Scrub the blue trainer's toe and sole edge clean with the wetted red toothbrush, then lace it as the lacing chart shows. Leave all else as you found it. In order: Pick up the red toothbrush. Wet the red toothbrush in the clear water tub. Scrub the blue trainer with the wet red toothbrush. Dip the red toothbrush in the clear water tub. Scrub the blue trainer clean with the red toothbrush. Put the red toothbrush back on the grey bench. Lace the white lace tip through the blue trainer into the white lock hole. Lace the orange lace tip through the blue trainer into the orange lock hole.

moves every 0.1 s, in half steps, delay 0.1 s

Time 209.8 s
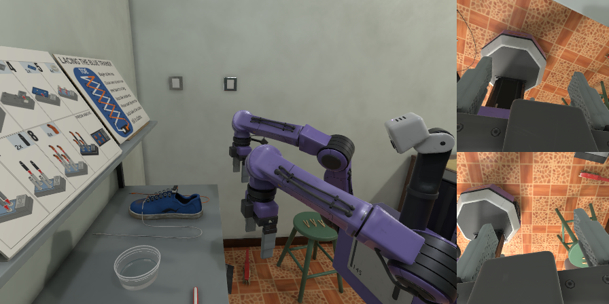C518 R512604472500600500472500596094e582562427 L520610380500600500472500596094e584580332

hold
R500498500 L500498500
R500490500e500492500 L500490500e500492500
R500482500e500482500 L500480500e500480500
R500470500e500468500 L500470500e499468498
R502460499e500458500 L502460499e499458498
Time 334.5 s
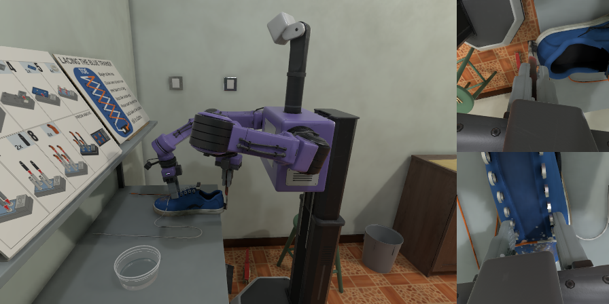C518 R446629477517598501508499400047e479561548 L498614471495600505406494534009e489540388

L511498532496498508500
L507498537497488502500
L502498538498470497500
L499500543494446499500e496474570
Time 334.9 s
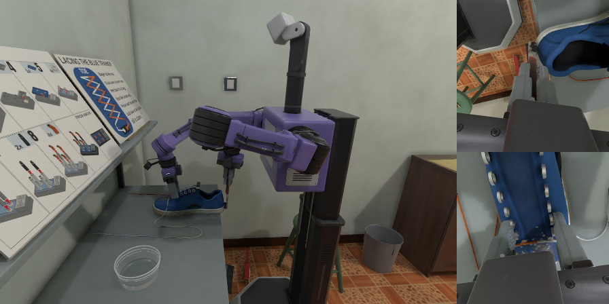C518 R446629478517598501509499400047e479561548 L500613475493600501406493532009e488537395

L496500550492426499500
L493500552491414504500
L489500550493408507500
L487500544498408511500
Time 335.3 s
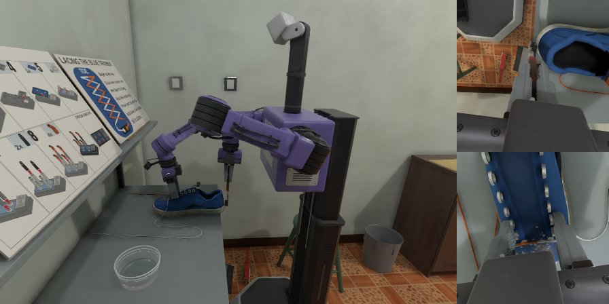C518 R446629478517598501510499400047e479561548 L500613482496600493400496496009e488532408

L481500536502408513500e521462554
L478500531502410513500
L470500527501410509500
L461500525499412506500
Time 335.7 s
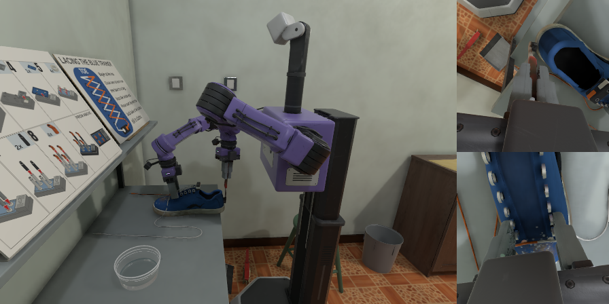C518 R446629478517598501510499400047e479561548 L498613489496599490417491445009e491525418

L456500521498414504500
L454500515497420507500
L455500510500426510500e515482521
L454502504500442517500
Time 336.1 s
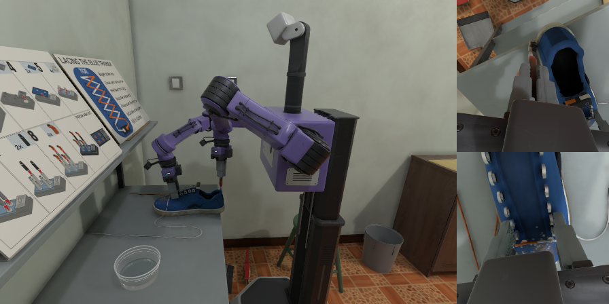C518 R446629478517598501509499400047e479561548 L492613493501599489455491411009e494521424

L448502500500462524500
L443504499499480530500
L438504500501492532500
L441504500499490530500
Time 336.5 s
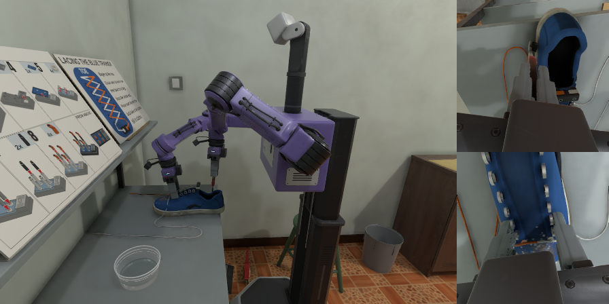C518 R446629477517598501508499400047e479561548 L484614494493599491482489402009e496518426

L450502499501478526500
L466502497502472520500
hold
hold
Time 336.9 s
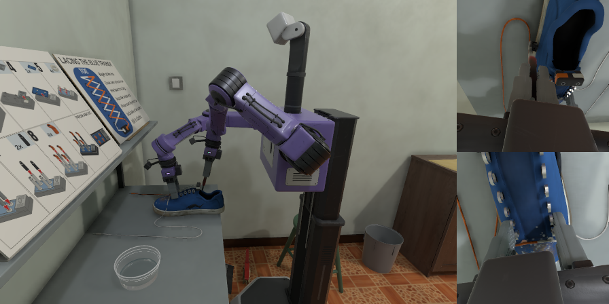C518 R446629477517598501508499400047e479561548 L476614494480598492495490401009e499516429

hold
hold
L505500494502480499500
L516498491505462494500
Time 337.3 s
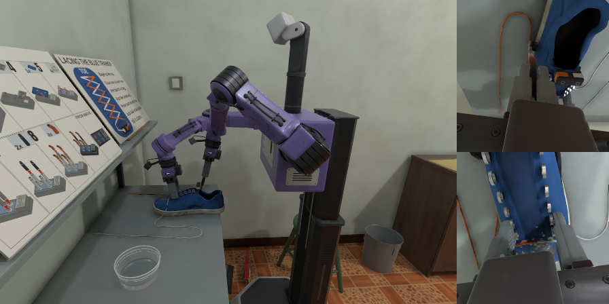C518 R446629477517598501508499400047e479561548 L475614494478597492499492400009e499515430

L535496490504462485500e503494493
L551496488497478475500e492506486
L559498490492494469500
L560500491494508467500
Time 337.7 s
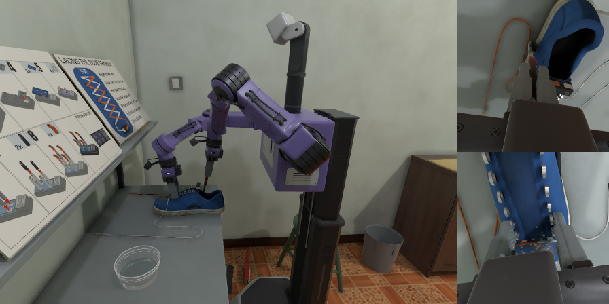C518 R446629477517598501508499400047e479561548 L479613494485599493516496401009e500514428

L556500492493526473500
L550500491493548480500
L545502487495568486500
L543502484497582492500
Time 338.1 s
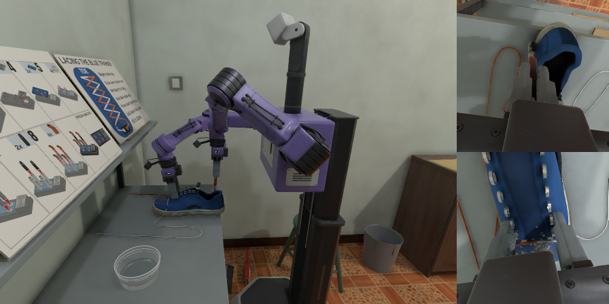C518 R446629477517598501507499400047e479561548 L488613493499600491503491400009e497517425

L540502481497590495500
L537500476497594500500e481520467
L530500473496594498500
L523500471497594495500
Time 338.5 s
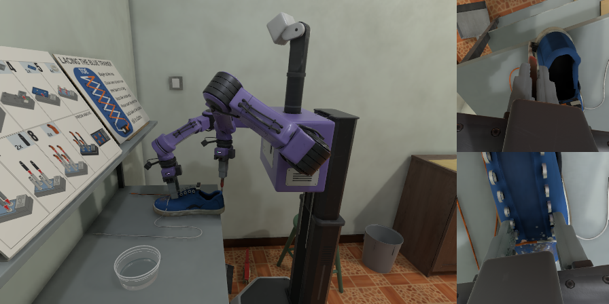C518 R446629477517598500507499400047e479561548 L496613490497599490455490411009e495519421

L517502466497594492500
L512502462497594492500
L507500455504596495500e478544425
L505500449507596500500e483548411
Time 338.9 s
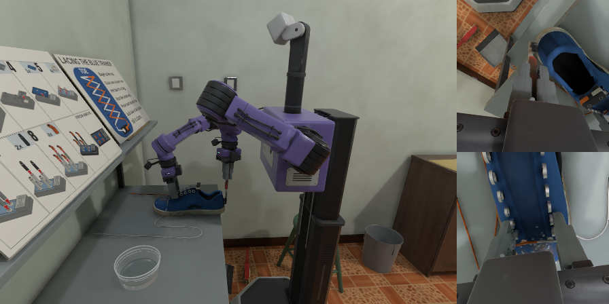C518 R446629477517598500507499400047e479561548 L500613485496600492414493449009e491525413

L500500448510596503500e490550407
L495502449506594505500e497548414
L490502458501586509500e501540433
L484502464500572510500
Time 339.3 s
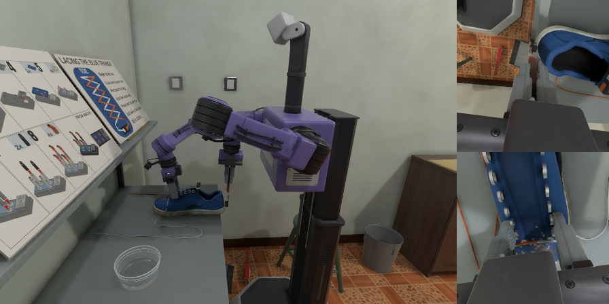C518 R446629477517598500507499400047e479561548 L501613476494600501400494503009e488534397

L474500467500546507500
L469500471504522502500
L482500488501506504500
L503500510497500510500
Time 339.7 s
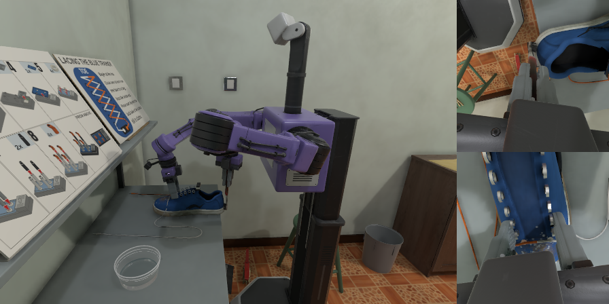C518 R446629477517598500507499400047e479561548 L499613470494600504407493535009e489539387

L511500526
L512498533496496505500
L507498537499480498500
L502498540498458497500e493480559
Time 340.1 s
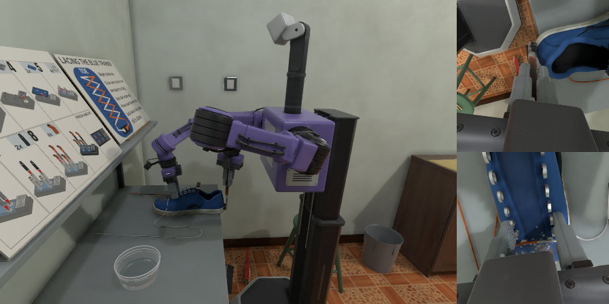C518 R446629477517598501509499400047e479561548 L500613472491600501407492536009e489537392

L499500547493434497500e497466578
L496500552490418503500e503458594
L492500550492410506500
L489500547495408511500
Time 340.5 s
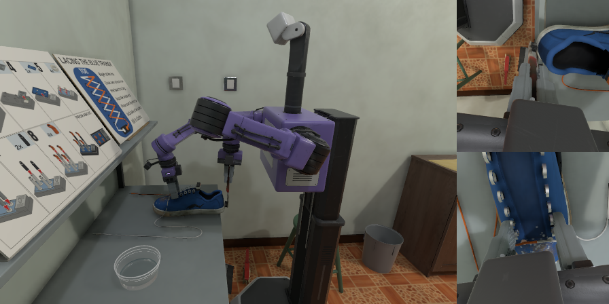C518 R446629477517598501509499400047e479561548 L500613479495600494400496505009e488532405

L484500539501408512500
L478500535502410513500
L472500530504410512500
L464500528501412509500e518474536
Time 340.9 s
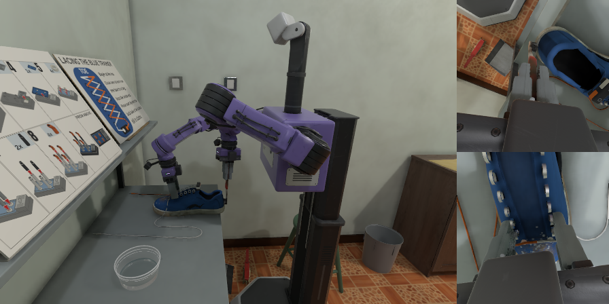C518 R446629477517598501509499400047e479561548 L499613487497599489412492452009e491525416

L458500523500414507500e516482533
L455500520497416507500e514484529
L453500514498422511500
L454500508498432514500
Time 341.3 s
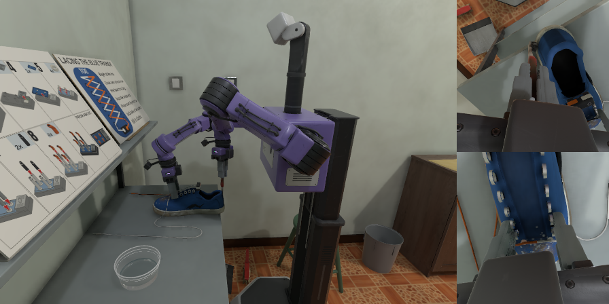C518 R446629477517598501509499400047e479561548 L493613491502599490448492415009e493522421

L448502503501452522500
L443502499498470528500
L440504499499486533500
L438504500497492534500
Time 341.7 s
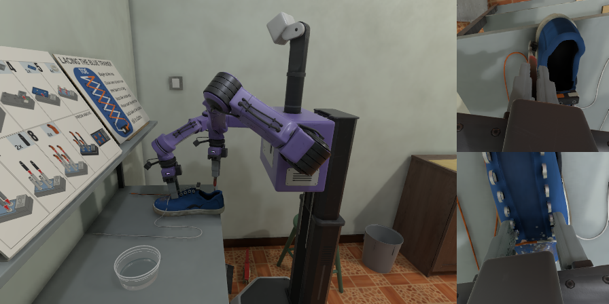C518 R446629477517598501508499400047e479561548 L486613493496600491479491403009e495519424

L446504500499484530500
L456504497501474526500
L472502495502478516500
hold
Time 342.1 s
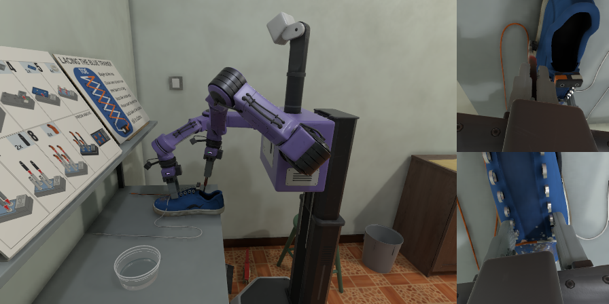C518 R446629477517598501508499400047e479561548 L477614494481598492490490401009e498516427

L494500495496496505500
hold
hold
hold
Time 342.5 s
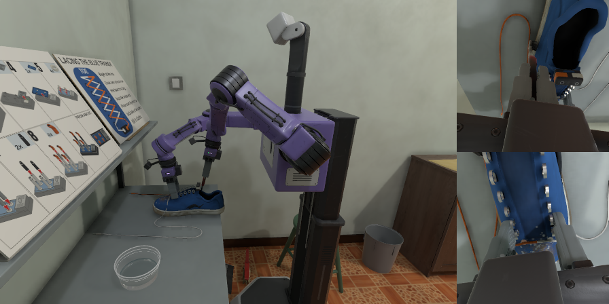C518 R446629477517598501508499400047e479561548 L475614494479597493496492400009e499515428

L505500494500480500500
L514498492503462498500e510490507
L533496491502462489500
L551496488496478478500
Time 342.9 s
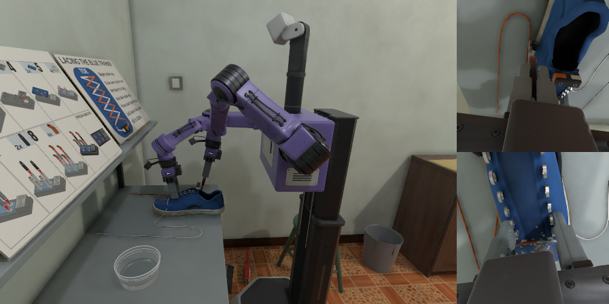C518 R446629477517598501508499400047e479561548 L476614494479598494505495400009e500514428

L559498490493494470500
L559500490491506467500
L555500490492526471500
L547500491492548479500
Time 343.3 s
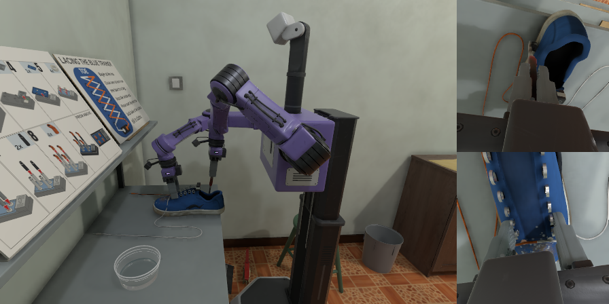C518 R446629477517598500507499400047e479561548 L484613493492599492512493401009e499514426

L544502486493570487500
L543502484495582494500
L541502478496590498500e481520470
L539502475496592498500
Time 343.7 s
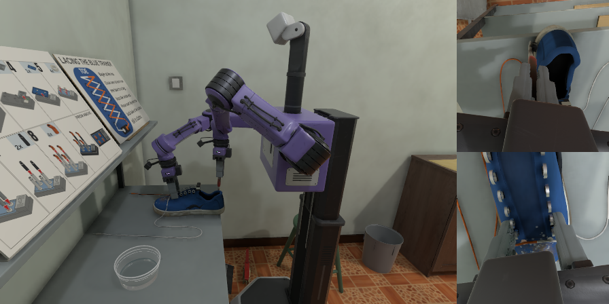C518 R446629477517598500507499400047e479561548 L492613491498600491478491403009e496517423

L531500471495594496500
L522500469495594494500
L516500464495594494500
L511500460498594494500e478540442
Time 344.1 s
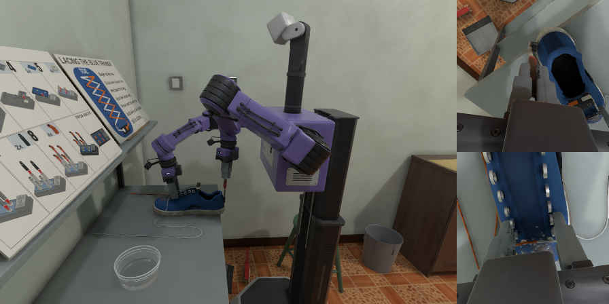C518 R446629477517598500507499400047e479561548 L498613487495600492430491429009e493521416

L506500454505596497500e480546421
L503500449507596500500e484552408
L498502450510596503500
L495502452506596508500
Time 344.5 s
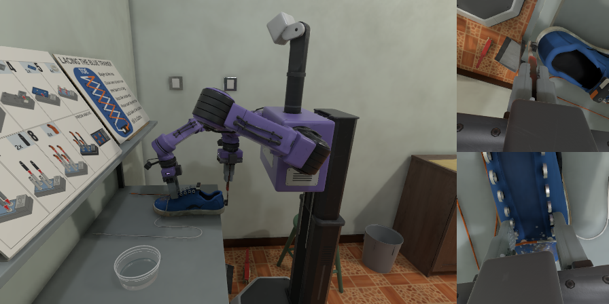C518 R446629477517598500507499400047e479561548 L501613480496600497403495477009e489529404

L490502458501584509500
L486500463499570508500
L476500466501544504500
L469500471504522502500
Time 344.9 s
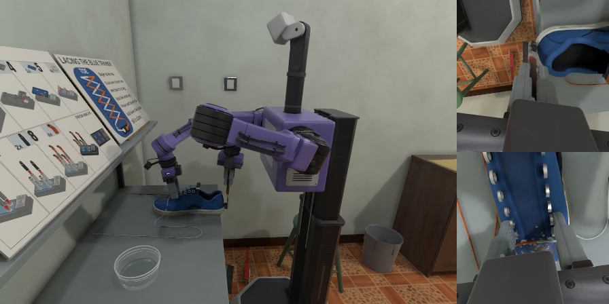C518 R446629477517598500507499400047e479561548 L500613472493600503404492527009e489536391

L485500489502506503500
L504500512499500508500e495494523
L514500527496500508500
L512500533497496502500
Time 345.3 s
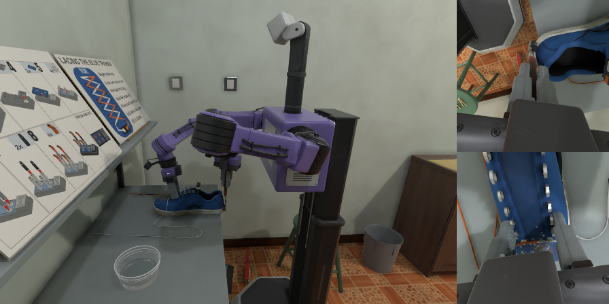C518 R446629477517598500508499400047e479561549 L498613469493600504407492537009e490538386

L506498535496480498500
L504500539496460498500
L501500546493438500500
L498500553491420501500e504456591
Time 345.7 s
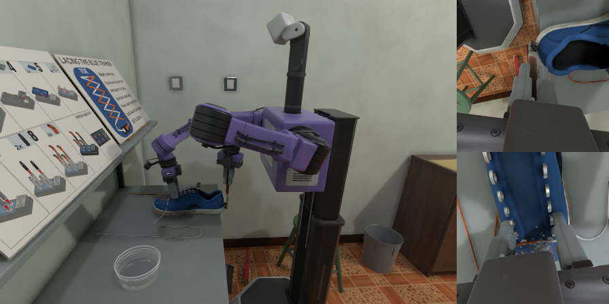C518 R446629477517598501509499400047e479561548 L500613475494600499404494528009e488535396

L493500552492412506500e510456589
L489500547497408510500e515458576
L485500540501408512500e519460560
L480500534502408513500
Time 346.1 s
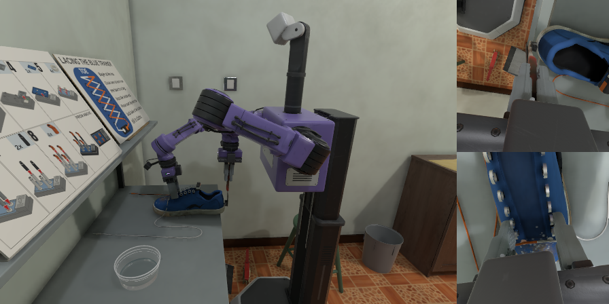C518 R446629477518598501509499400047e479561548 L500613483496599491402495480009e489528411

L472500530503410510500
L465500527501412509500
L460500524500414507500
L455500520499418508500
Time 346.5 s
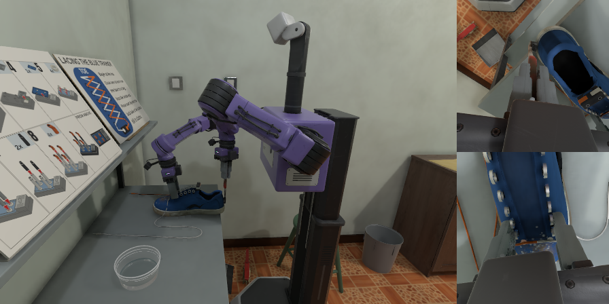C518 R446629477518598501509499400047e479561548 L497613488499599490427492432009e492523418

L453500514498424511500e515482528
L453500509498432514500e518480529
L446502504499450523500e519478523
L443502499498470528500
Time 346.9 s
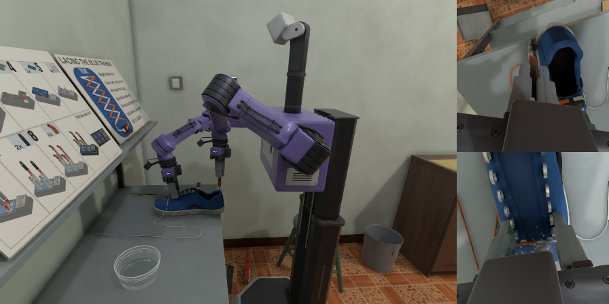C518 R446629477518598501508499400047e479561548 L490613492501600491465492407009e494520422

L437504498499486533500
L438504500499492533500
L446504500499484530500
L457504499501474526500
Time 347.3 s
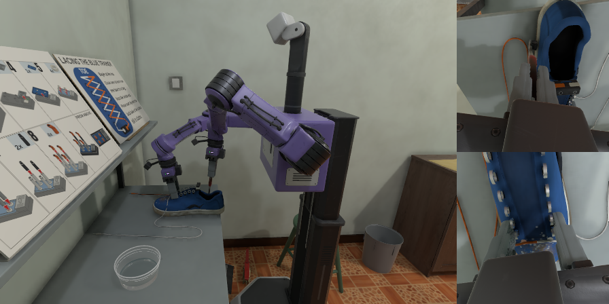C518 R446629477518598501508499400047e479561548 L481614493487599493481490402009e497517425

L472502495500476517500
L485500493498486511500
hold
hold
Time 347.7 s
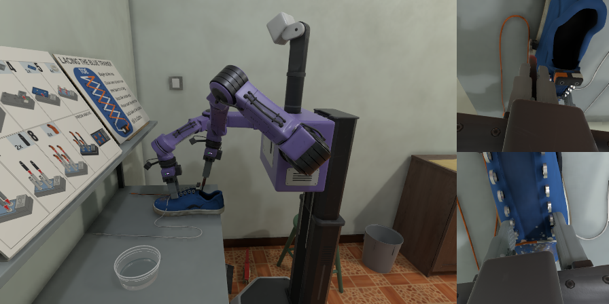C518 R446629477518598501508499400047e479561548 L476614493478597494494492400009e499515428

hold
L504500495498480501500
L514498495502464499500
L533496494500464490500
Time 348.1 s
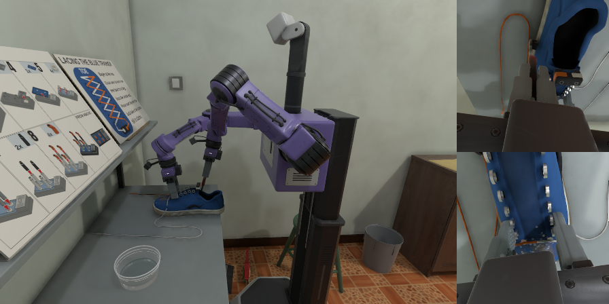C518 R446629477518598501508499400047e479561548 L476614493478597494497493400009e500514428

L550496491496480478500
L559496490493496470500
L559498490492508469500
L555500490492526471500e476524480
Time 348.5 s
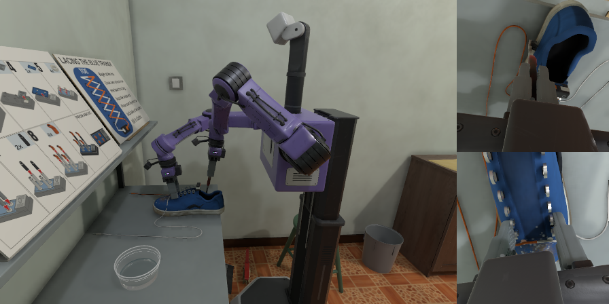C518 R446629477518598501508499400047e479561548 L482613493487599493512494401009e501513428

L549502489492548479500e475526479
L544502486495568486500e477524475
L543502481495582494500e481518474
L541500478496590498500e482516468
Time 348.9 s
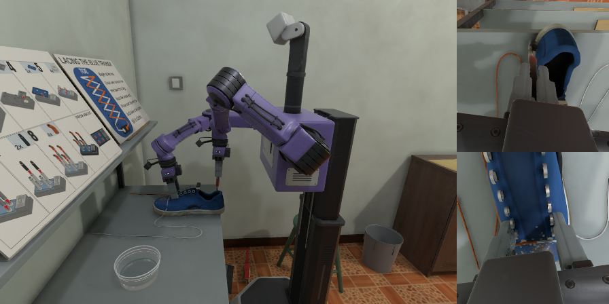C518 R446629477518598501507499400047e479561548 L491613492498600491488491401009e497516424

L537500473497594500500e483518466
L531500471495594496500e482524464
L524500468494594495500e479530461
L516502464495592494500
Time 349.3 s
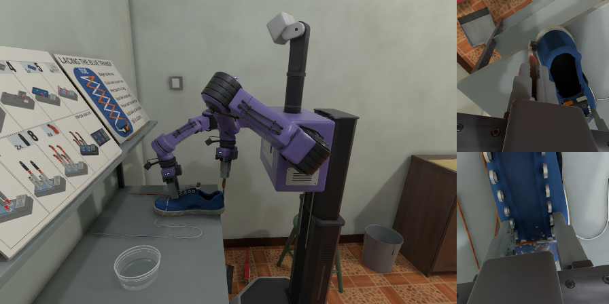C518 R446629477518598500507499400047e479561548 L497613488494600493439491421009e494520417

L511500460498594494500
L506500454505594497500
L503500449507596500500e487550406
L497502448510596503500e492556403
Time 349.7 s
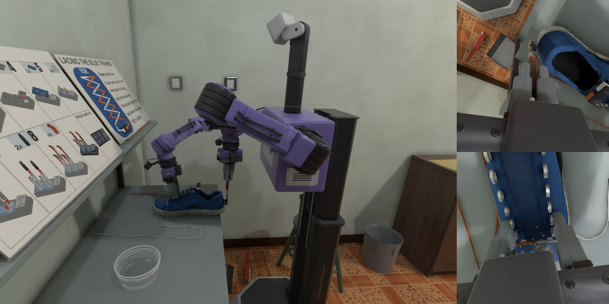C518 R446629477518598500507499400047e479561548 L500613482495600496406494466009e490526407

L494502450506594508500e497552411
L491502457501584509500
L487500465500568510500
L482500471499542506500
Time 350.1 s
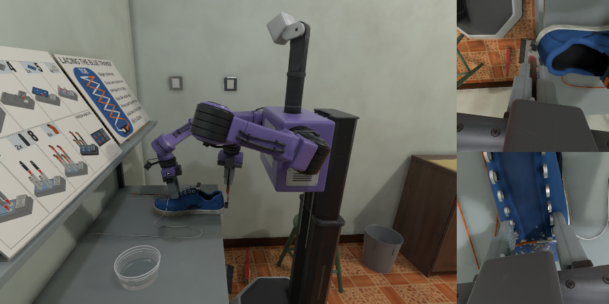C518 R446629477518598500507499400047e479561548 L500613473494600504402493519009e489535391

L480500475502520503500
L489500474503506500500
L502500472
L508500480
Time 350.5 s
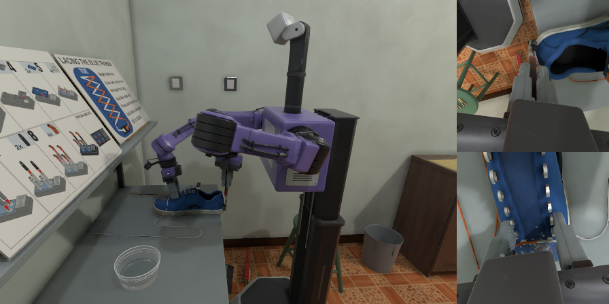C518 R446629477518598501507499400047e479561548 L498613468493600506408492538009e491539384

L509500489
hold
hold
hold
